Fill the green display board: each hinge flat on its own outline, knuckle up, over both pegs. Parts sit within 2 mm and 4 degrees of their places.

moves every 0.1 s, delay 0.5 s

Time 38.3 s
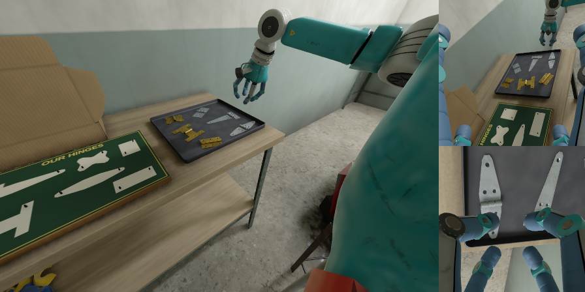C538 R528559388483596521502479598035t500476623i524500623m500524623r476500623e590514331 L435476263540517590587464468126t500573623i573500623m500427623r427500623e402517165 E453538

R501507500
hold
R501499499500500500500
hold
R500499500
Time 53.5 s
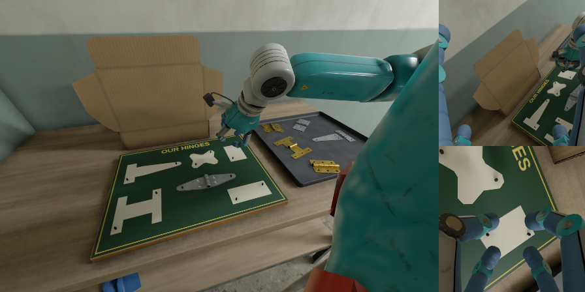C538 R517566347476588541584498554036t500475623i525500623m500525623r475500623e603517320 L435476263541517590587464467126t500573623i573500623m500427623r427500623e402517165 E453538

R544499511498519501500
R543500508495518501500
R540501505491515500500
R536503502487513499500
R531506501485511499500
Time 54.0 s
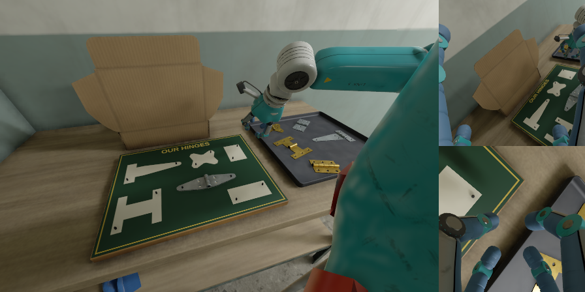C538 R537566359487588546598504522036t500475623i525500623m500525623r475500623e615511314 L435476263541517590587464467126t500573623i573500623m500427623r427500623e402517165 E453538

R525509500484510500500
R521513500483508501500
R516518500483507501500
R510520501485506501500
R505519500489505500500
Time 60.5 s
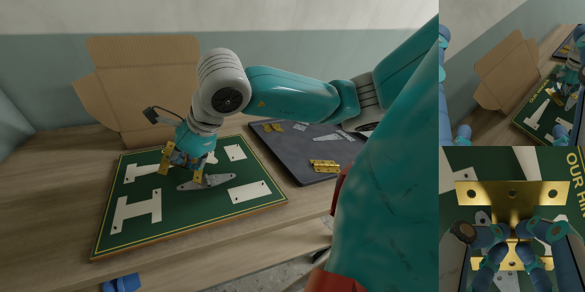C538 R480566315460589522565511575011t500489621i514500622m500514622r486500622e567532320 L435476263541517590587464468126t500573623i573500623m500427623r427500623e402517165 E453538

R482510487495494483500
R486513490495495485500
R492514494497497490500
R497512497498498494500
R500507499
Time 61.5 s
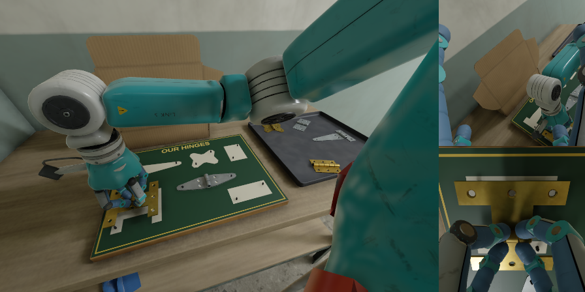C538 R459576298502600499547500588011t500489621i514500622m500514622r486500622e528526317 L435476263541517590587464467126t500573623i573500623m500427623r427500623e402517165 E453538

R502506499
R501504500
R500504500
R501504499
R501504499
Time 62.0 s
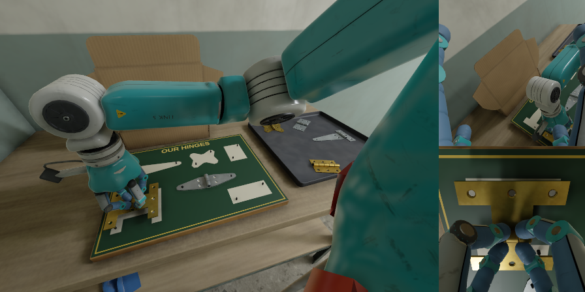C538 R459578298501600499547500588011t500489621i514500622m500514622r486500622e528526316 L435476263541517590587464467126t500573623i573500623m500427623r427500623e402517165 E453538

R500503500
R500501500
hold
hold
Rt500518487i471500478m500471478r529500477
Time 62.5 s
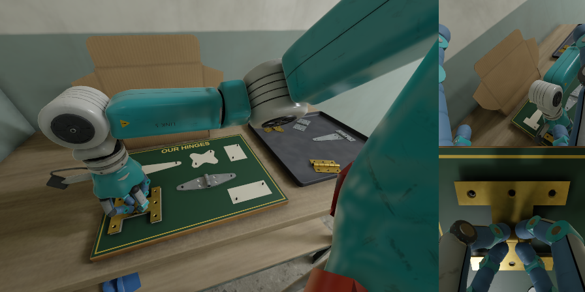C538 R459581298502600500547499588011t500489621i514500622m500514622r486500622e528527316 L435476263541517590587464467126t500573623i573500623m500427623r427500623e402517165 E453538

Rt500508495i484500490m500484490r517500490
Rt500496501i500500499m500500499r500500499
Rt500491502i507500501m500507501r493500501
Rt500490503i508500502m500508502r492500502
Rt500491502i508500502m500508502r492500501
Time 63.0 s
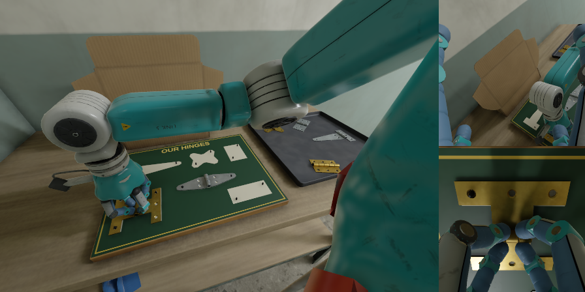C538 R459582298501600500547499588011t500489621i514500622m500514622r486500622e528527316 L435476263541517590587464467126t500573623i573500623m500427623r427500623e402517165 E453538

R501496500t500492501i508500501m500508501r492500501
R501489500500501501500t500493500i508500500r494500500
R503481503501502504500t500497500i504500500m500503500r497500500
R508476508503504509500t500501500i501500500
R513478513504507513500i499500500e532505511
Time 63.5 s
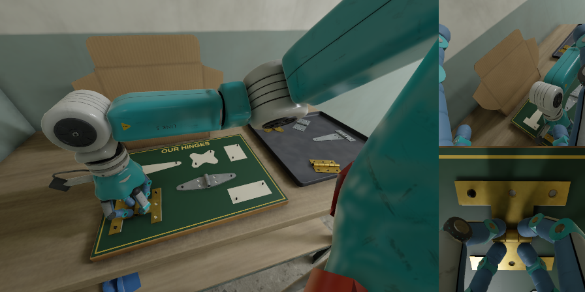C538 R459582298501600500547499588027t500480623i519500623m500520623r480500623e528527316 L435476263541517590587464467126t500573623i573500623m500427623r427500623e402517165 E453538

R517484518505509515500t500501500e540507509
R519490521506509515500e543506509
R521493524506510515500e544505508
R524494527504512513500e545504505
R527495531503514510500
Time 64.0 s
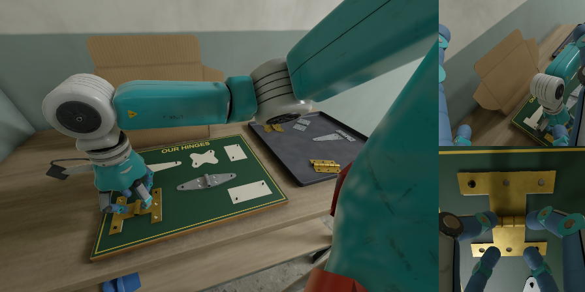C538 R461574301492600503551502586037t500475623i526500623m500525623r475500623e536527320 L435476263541517590587464467126t500573623i573500623m500427623r427500623e402517165 E453538

R530496532502516507500
R533497532501518504500
R534497532499519502500
R534498530498518502500
R535499527498518501500
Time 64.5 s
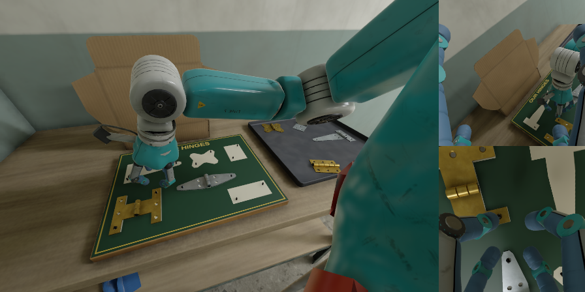C538 R471569314468594516566510575036t500475623i525500623m500525623r475500623e560529324 L435476263541517590587464467126t500573623i573500623m500427623r427500623e402517165 E453538

R537499525498519501500e531497493
R538499522499519501500
R539500520499518501500
R539500518499518502500
R540500516499518502500
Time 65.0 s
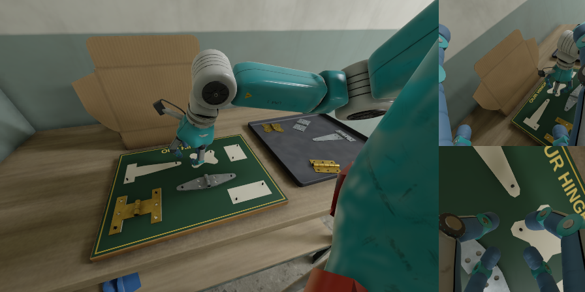C538 R489569332469592526586515549036t500475623i525500623m500525623r475500623e579526324 L435476263541517590587464467126t500573623i573500623m500427623r427500623e402517165 E453538

R542501514499519502500
R543501512499519501500
R543500510499518501500
R545500509500518501500e529492479
R546501507500518501500
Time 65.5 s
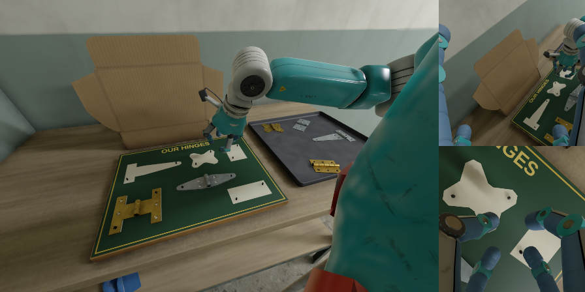C538 R510569343477592533597519516036t500475623i525500623m500525623r475500623e596523319 L435476263541517590587464467126t500573623i573500623m500427623r427500623e402517165 E453538

R548501504500519501500
R550501501500519501500
R551501498500518500500
R552500494499518499500
R551500489497517499500
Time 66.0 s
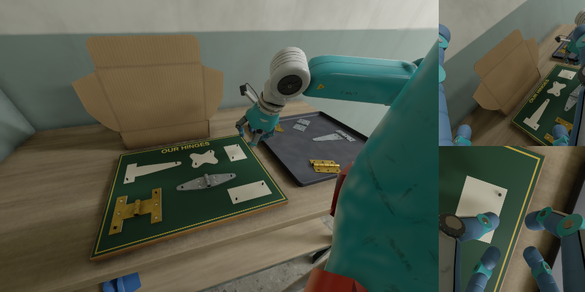C538 R534570350487592538596521482036t500475623i525500623m500525623r475500623e613518310 L435476263541517590587464467126t500573623i573500623m500427623r427500623e402517165 E453538

R547501485493515499500
R541501484489513500500
R535502485486511501500
R530503485484509502500
R525507486484508503500
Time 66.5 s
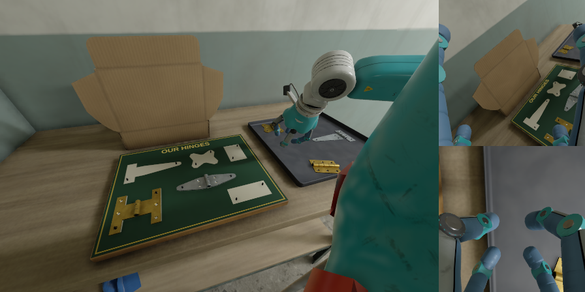C538 R562570349499592539584521451036t500475623i525500623m500525623r475500623e628510295 L435476263541517590587464467126t500573623i573500623m500427623r427500623e402517165 E453538

R520513489485506504500
R514516492488505504500
R508515496493503502500
R503511498497501501500
hold
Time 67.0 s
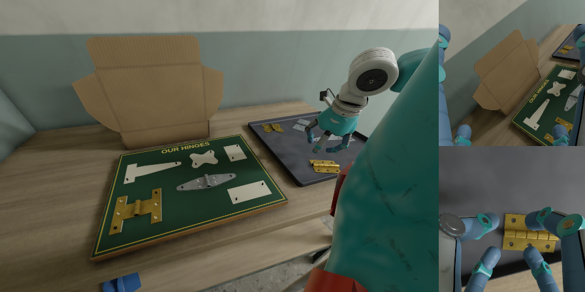C538 R582572340504599516571508430036t500475623i525500623m500525623r475500623e635502287 L435476263541517590587464467126t500573623i573500623m500427623r427500623e402517165 E453538

hold
hold
R500506500499501500500
R499512499
R499512499
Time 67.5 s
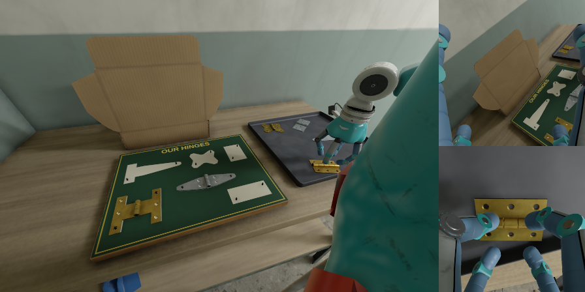C538 R587580337500600500566500425036t500475623i525500623m500525623r475500623e634503287 L435476263541517590587464467126t500573623i573500623m500427623r427500623e402517165 E453538

R500509499
R501506500
R500505500
hold
hold
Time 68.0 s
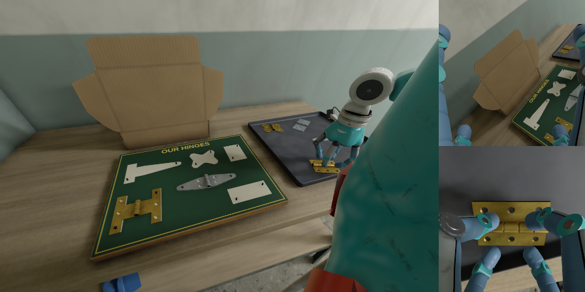C538 R587583337500600499566500425036t500475623i525500623m500525623r475500623e633505287 L435476263541517590587464467126t500573623i573500623m500427623r427500623e402517165 E453538

Rt500504500i497500500m500496500r504500500
Rt500512500i489500500m500488500r512500500
Rt500512500i489500500r512500500
Rt500502500i495500500m500496500r504500500
Rt500510494i485500492m500485492r515500492
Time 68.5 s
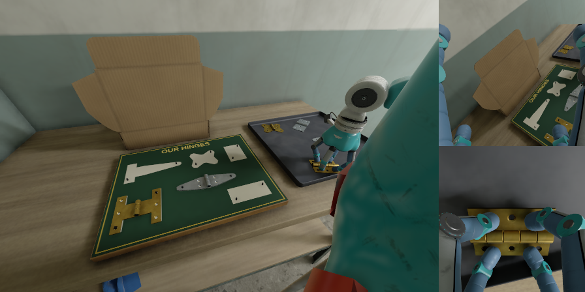C538 R587586337500600500566500425036t500475623i525500623m500525623r475500623e632507287 L435476263541517590587464467126t500573623i573500623m500427623r427500623e402517165 E453538

Rt500519488i475500483m500474482r527500482
Rt500524484i469500476m500469476r532500475
R501497499t500520486
R501493499m500470476
R500487500r531500476
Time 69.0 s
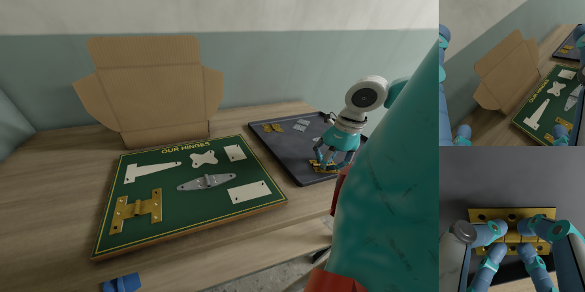C538 R587586337500600500566500425016t500485623i515500622m500515622r485500623e632507287 L435476263541517590587464467126t500573623i573500623m500427623r427500623e402517165 E453538

R500483500
R500482500
R500484500
R500489500
R500495500
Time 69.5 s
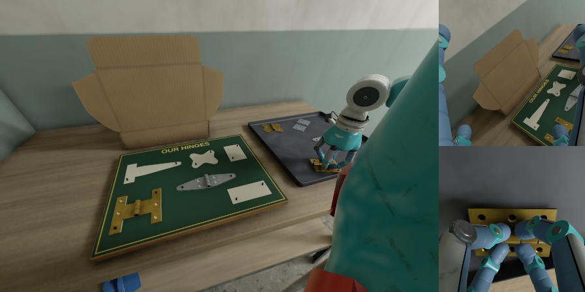C538 R587584336500600499566500425011t500489621i513500621m500513621r487500622e633505287 L435476263541517590587464467126t500573623i573500623m500427623r427500623e402517165 E453538

hold
hold
R499491501503502499500e500501497
R496483503505504498500e501500497
R489481507509506497500
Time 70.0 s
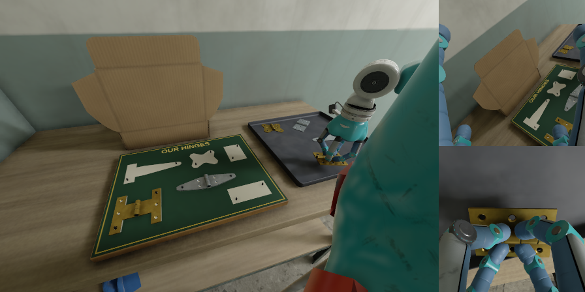C538 R587578337500600500566500425011t500489621i513500621m500513621r487500622e635502287 L435476263541517590587464467126t500573623i573500623m500427623r427500623e402517165 E453538

R483484512512509496500
R478488514513511498500
R475491515514511500500
R473493513513512502500
R472494512511513504500
R470495511509513507500t500519488r531500475
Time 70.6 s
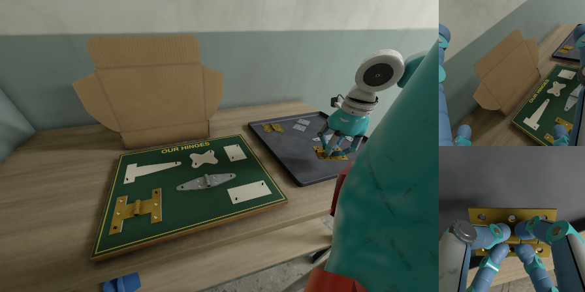C538 R583572339504599510560506421011t500489621i513500621m500513621r487500622e634504288 L435476263541517590587464467126t500573623i573500623m500427623r427500623e402517165 E453538

R470496510507514508500
R469497508504515509500
R469498507502515510500
R470499506501514510500
R470499505501514510500
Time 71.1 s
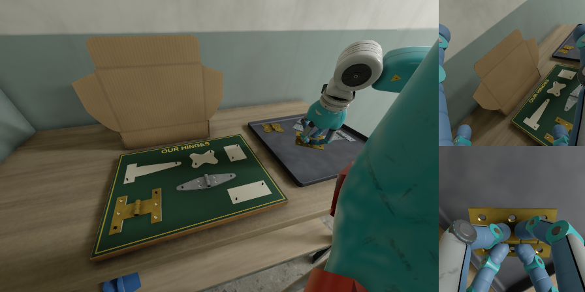C538 R567568348505595532538528412011t500489621i513500621m500513621r487500622e626516291 L435476263541517590587464467126t500573623i573500623m500427623r427500623e402517165 E453538

R469499503500515509500
R469500502498515509500e477512513
R469500501496515509500e483503522
R470501500494515508500e483499526
R470502498491514506500e480498527
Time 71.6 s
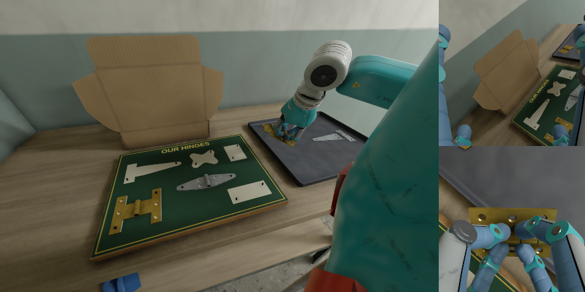C538 R552568351498593536510536407011t500489621i513500621m500513621r487500622e612529293 L435476263541517590587464468126t500573623i573500623m500427623r427500623e402517165 E453538

R471502497489514504500e478497528
R472504496488513501500e476496528
R473506495488512500500e474495527
R475508495488511499500e474496523
R479510495489510498500t500518488i470500476r532500474e475497518
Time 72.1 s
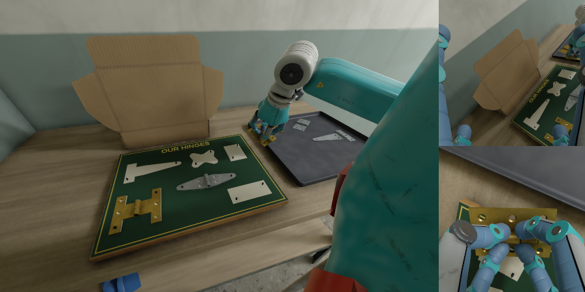C538 R535569352493595531478529407011t500489621i513500621m500513621r487500622e601532304 L435476263541517590587464468126t500573623i573500623m500427623r427500623e402517165 E453538

R486510496492506498500e483498512
R494510498495503498500e492498506
R499506499e497499502
hold
hold
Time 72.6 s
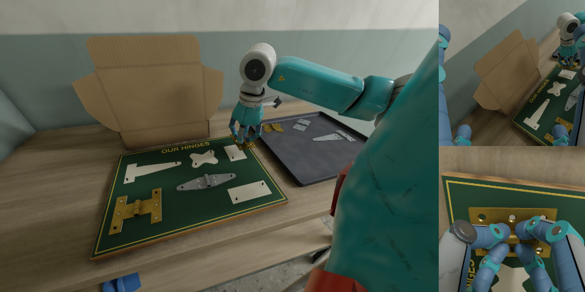C538 R521573349497599511456509410011t500489621i513500621m500513621r487500622e587530317 L435476263541517590587464468126t500573623i573500623m500427623r427500623e402517165 E453538

hold
R501502501
R501505501501500500500
R500506500
R500504500
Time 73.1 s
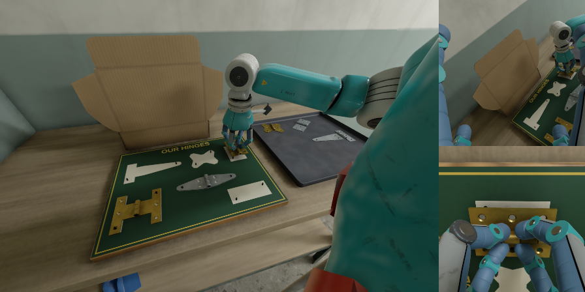C538 R518577348500600504452504412011t500489621i513500621m500513621r487500622e585529319 L435476263541517590587464467126t500573623i573500623m500427623r427500623e402517165 E453538

R500504500
R501504500
R501504499
R500503500
R500501500
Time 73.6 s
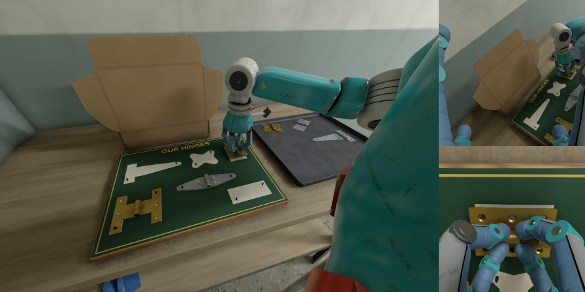C538 R518580349500600505452505412011t500489621i513500621m500513621r487500622e584530318 L435476263541517590587464467126t500573623i573500623m500427623r427500623e402517165 E453538

hold
hold
R501500500t500509495i483500490m500483490r518500489
Rt500499500i499500500m500499500r501500500
Rt500498500i501500500m500501500r498500500
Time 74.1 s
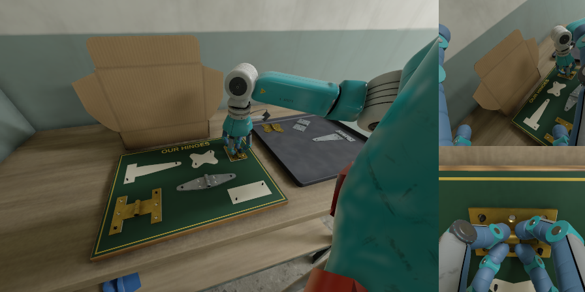C538 R518582349500600505453505412011t500489621i513500621m500513621r487500622e584530318 L435476263541517590587464467126t500573623i573500623m500427623r427500623e402517165 E453538

Rt500497500i503500500m500503500r497500500
hold
Rr498500500
Rt500499500i501500500m500501500
hold
R501496499t500492501i507500501m500508501r492500500
R501489499t500489502i510500501m500510501r490500500
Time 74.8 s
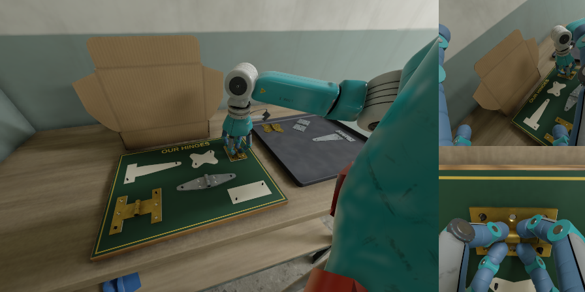C538 R518582349500600505453505412017t500486621i516500621m500516621r484500622e584530318 L435476263541517590587464467126t500573623i573500623m500427623r427500623e402517165 E453538

R501480500504501502500t500491502i508500501m500509501r492500501
R502473502510501506500t500497501i504500501m500504501r497500501
R506472506514502508500i501500501m500501501
R509475511516502509500
R513481517517503508500
R517488523517503507500
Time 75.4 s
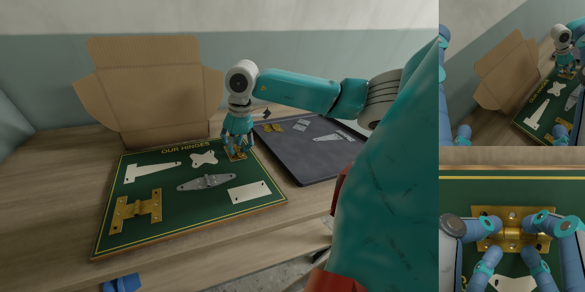C538 R518578349499600508452506412035t500476622i524500622m500524622r475500622e586530318 L435476263541517590587464467126t500573623i573500623m500427623r427500623e402517165 E453538

R523493529516504505500
R531496534513506503500t500499500
R537499536509506500500
R541500536505506498500
R542499535499507497500
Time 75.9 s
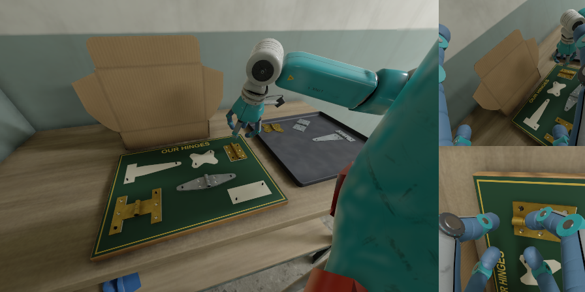C538 R523567357486592536446523419036t500476623i525500623m500525623r475500623e599526314 L435476263541517590587464467126t500573623i573500623m500427623r427500623e402517165 E453538

R542499534494507496500
R537500532489506496500
R529503529485504497500
R522507523482503498500
R517512518481502498500
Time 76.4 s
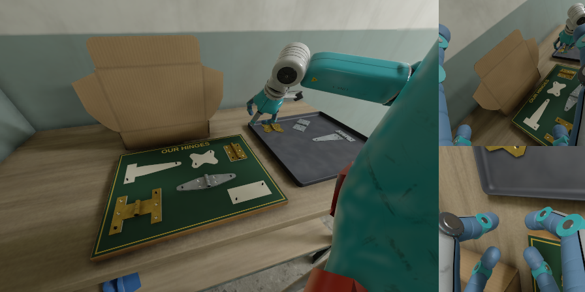C538 R543566377491587549438534429037t500475623i525500623m500525623r475500623e609520312 L435476263541517590587464467126t500573623i573500623m500427623r427500623e402517165 E453538

R512517513482502499500
R507520509483502499500
R504520504485502499500
R502517502490501500500
R501511500495500500500
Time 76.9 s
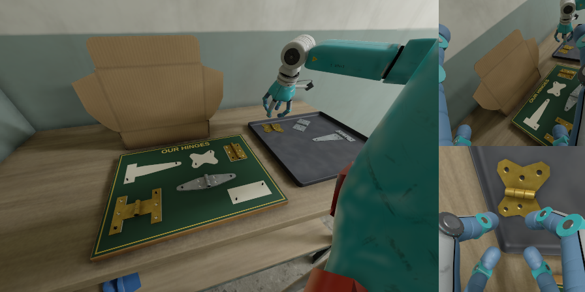C538 R558570390499597523434517427037t500475623i525500623m500525623r475500623e604513322 L435476263541517590587464467126t500573623i573500623m500427623r427500623e402517165 E453538

hold
R500500499
hold
hold
R502505500500501500500
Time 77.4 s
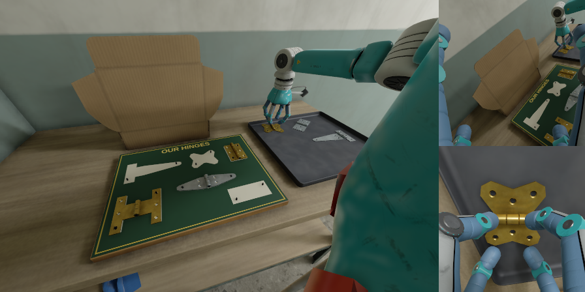C538 R560580392500600500433500426037t500475623i525500623m500525623r475500623e593514329 L435476263541517590587464468126t500573623i573500623m500427623r427500623e402517165 E453538

R503511500
R502511500500501500500
R500509500
R500506500
R500505499
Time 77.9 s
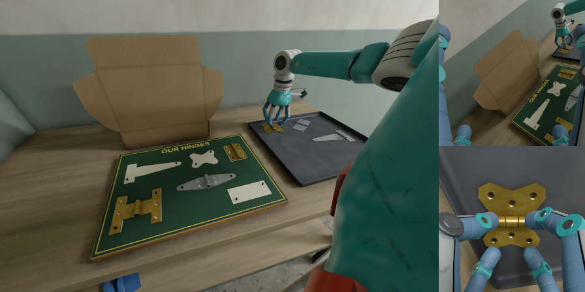C538 R560581392500600500432500427037t500475623i525500623m500525623r475500623e593514329 L435476263541517590587464467126t500573623i573500623m500427623r427500623e402517165 E453538

hold
hold
Rt500503500i496500500m500496500r504500500
Rt500511500i489500500m500488500r512500500
Rt500511500i489500500
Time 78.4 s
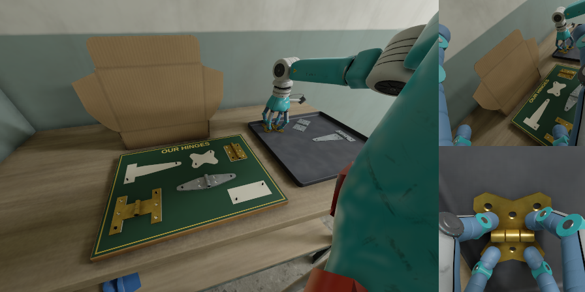C538 R561586393500600500432500427037t500475623i525500623m500525623r475500623e591516329 L435476263541517590587464467126t500573623i573500623m500427623r427500623e402517165 E453538

Rt500505500i496500500m500496500r504500500
Rt500507497i489500495m500489495r511500495
Rt500515491i477500486m500477486r523500486
Rt500523484i467500475m500467475r533500475
hold
Rt500519487i469500475m500469475r531500475
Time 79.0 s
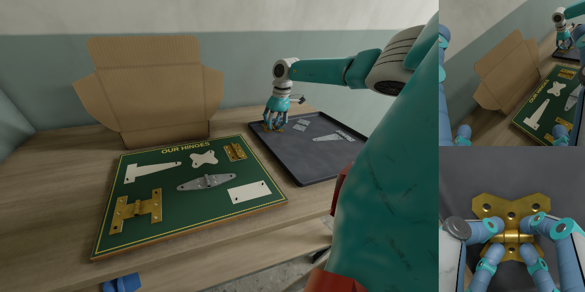C538 R560586393500600500432500427018t500484623i516500623m500516623r484500623e591516329 L435476263541517590587464467126t500573623i573500623m500427623r427500623e402517165 E453538

R501497500
R501493500
R501487500r531500476
R500483499
R500481499
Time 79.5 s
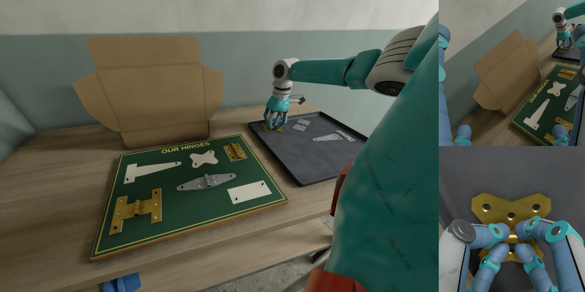C538 R560586393500600500432500427011t500488620i513500622m500513622r487500622e591516329 L435476263541517590587464467126t500573623i573500623m500427623r427500623e402517165 E453538

R501482500
R501489500
R500495500
hold
hold
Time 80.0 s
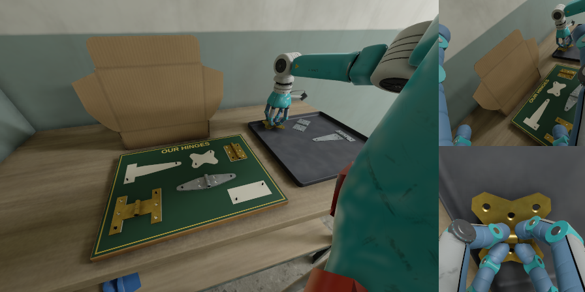C538 R560580392500600500432500427011t500488620i513500622m500513622r487500622e593514329 L435476263541517590587464467126t500573623i573500623m500427623r427500623e402517165 E453538

R500490498504500500500
R498481497509499500500
R494478493514499501500t500518488r531500475
R490479489517499501500
R484484485518498502500
R479488482519497502500e516510480
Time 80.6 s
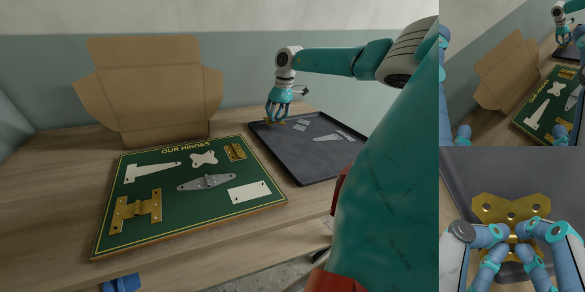C538 R560577392500600502432502427011t500488620i513500622m500513622r487500622e596513328 L435476263541517590587464467126t500573623i573500623m500427623r427500623e402517164 E453538

R473492478518497503500
R468495474516497505500
R461497471511495506500
R457498468506494505500
R455498469502494504500
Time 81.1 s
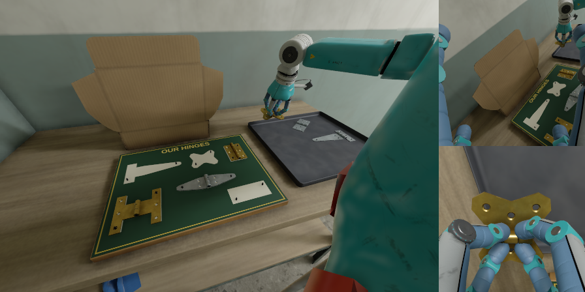C538 R552567386497593536434525429011t500488620i513500622m500513622r487500622e607513320 L435476263541517590587464467126t500573623i573500623m500427623r427500623e402517165 E453538

R455498469499493504500
R455498469498493505500
R456499468497493505500
R457499467495494503500
R458498467492494501500e468510507
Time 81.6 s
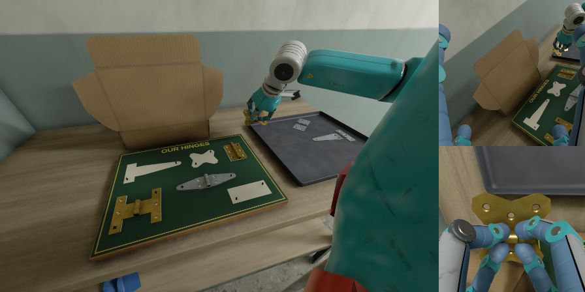C538 R532566372486586548438530428011t500488620i513500622m500513622r487500622e604522313 L435476263541517590587464467126t500573623i573500623m500427623r427500623e402517165 E453538

R462499470488495497500
R468502474485495493500t500517489i469501474r531501474
R474505478484496490500e462496520
R479507481484497489500e466488525
R485512486485498488500i469501475r531501474e470487522
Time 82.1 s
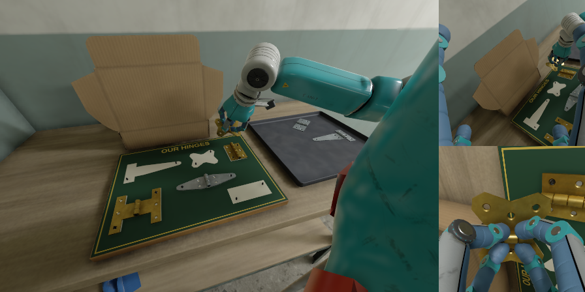C538 R508566354475589539445520419011t500488620i513500622m500513622r487500622e590531314 L435476263540517590587464468126t500573623i573500623m500427623r427500623e402517165 E453538

R489517491487499489500e472494512
R494517495491499492500
R498513497495499496500
R500507499i469501475r531501474
R500501499500500500500i469501475r531501474
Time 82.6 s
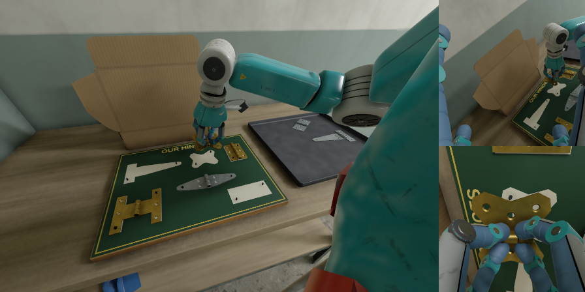C538 R495571342491599511453505412011t500488620i513500622m500513622r487500622e570528325 L435476263541517590587464468126t500573623i573500623m500427623r427500623e402517165 E453538

Ri469501475r531501474
Rt500517490i469501475r531501474
R501499500i469501475r531501474
R500502500500500499500i469501475r531501474
R500505500500500498500i469501474r531501474
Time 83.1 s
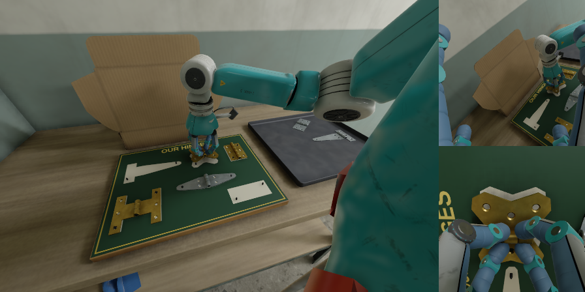C538 R493577341498600502454501411011t500488620i513500622m500513622r487500622e565528325 L435476263541517590587464467126t500573623i573500623m500427623r427500623e402517165 E453538

R500505499i469501474r531501474
R500504500i469502474r531501474
R501504500i469502474r531502474
R500504499i469502474r531502474
R500504499i469502474r531502474
